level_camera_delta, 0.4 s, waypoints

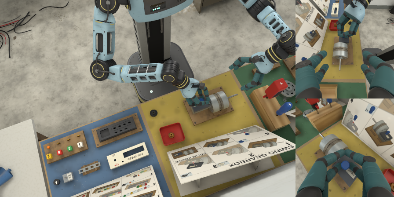R 171 1053 385, 65 70 -29, -41 0 -91, 0, tips 19 -6 131, 19 7 131, -19 16 131, -19 -12 131. L 310 964 447, -64 73 -24, -35 0 94, 82, tips 19 49 131, 19 -49 131, -19 -49 131, -19 49 131. Base. Camera 1165, -6 93 35, 100 7 0

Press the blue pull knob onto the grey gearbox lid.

R500501500500500500524t500485501i500514501m500505500r500491500 L500500500500500500501t500500500i500500500m500499500r500501500 B500500500
